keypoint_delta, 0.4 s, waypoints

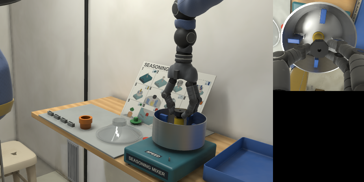R 173 334 1039, 1 100 -2, 79 -2 -61, 34, tips 0 -28 177, 15 29 178, -15 28 178. Base. Camera 523, 1 25 97, 100 -5 0

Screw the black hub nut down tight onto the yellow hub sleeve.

R504500501535499506458499494t500512496i500491497m500492497 B500500500
